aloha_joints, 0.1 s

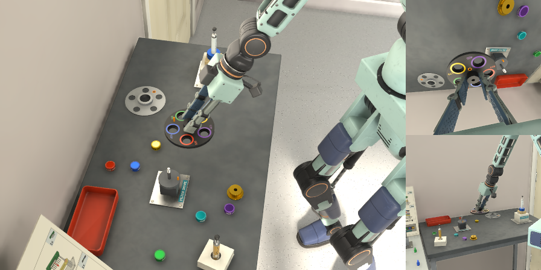R joints 12 26 -1 123 11 1 -11, 554 -113 148, 48 -10 -87, 22 98 0, 29. Torso joints 391. Camera 817 684 1105, -22 -60 -77, -94 34 1
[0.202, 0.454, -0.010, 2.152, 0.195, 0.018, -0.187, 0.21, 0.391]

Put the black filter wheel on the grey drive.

[-0.134, 0.489, -0.292, 2.091, 0.284, 0.076, -0.057, 0.15, 0.391]
